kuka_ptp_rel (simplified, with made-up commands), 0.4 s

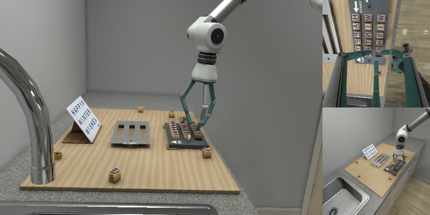R joints 25 123 -66 118 -78 44 51, 232 -538 81, 5 -3 -100, -61 79 -6, 36, tips 0 -24 199, 21 12 199, -21 12 199. Torso joints 462. Base. Camera 771 201 360, -46 -85 -25, -89 46 5

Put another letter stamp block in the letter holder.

PTP_REL {A1 -5.47, A2 -12.56, A3 18.21, A4 -4.84, A5 -5.58, A6 13.53, A7 -2.36}
GRIP(36.2)
